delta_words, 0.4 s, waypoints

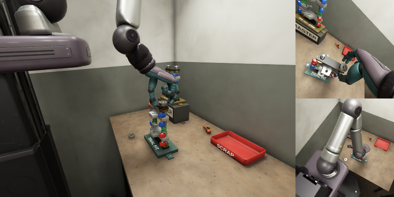R 45 163 459, 0 100 0, 95 0 32, 45, tips 14 17 124, 24 77 125, 7 77 125, -10 40 61, -22 39 57. Base. Camera 372, -2 30 95, 100 6 0

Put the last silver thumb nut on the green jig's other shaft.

R up 10 away 2 ccw 1t501500500i500500500m500501500r500500503l501500503 B500500500
